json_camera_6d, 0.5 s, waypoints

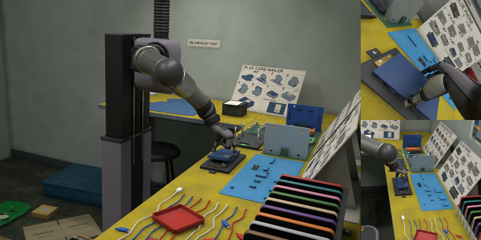R 168 121 1484, -4 97 24, 89 14 -42, 51, tips 12 -4 105, 13 81 106, 5 38 53, -8 35 48. Base. Camera 515, 4 -97 -24
{"arm": {"position": [0.168, 0.121, 1.484], "rotation": [0.444, -0.201, 0.873, 0.895, 0.144, -0.422], "gripper": 0.051, "thumb": [0.012, -0.004, 0.105], "index": [0.013, 0.081, 0.106], "middle": [0.005, 0.038, 0.053], "ring": [-0.008, 0.035, 0.048]}, "base": [0.000, 0.000, 0.000]}

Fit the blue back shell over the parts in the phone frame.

{"arm": {"position": [0.173, 0.118, 1.486], "rotation": [0.398, -0.211, 0.893, 0.917, 0.129, -0.378], "gripper": 0.053, "thumb": [0.012, -0.006, 0.105], "index": [0.013, 0.083, 0.106], "middle": [0.005, 0.037, 0.053], "ring": [-0.008, 0.035, 0.049]}, "base": [0.000, 0.000, 0.000]}
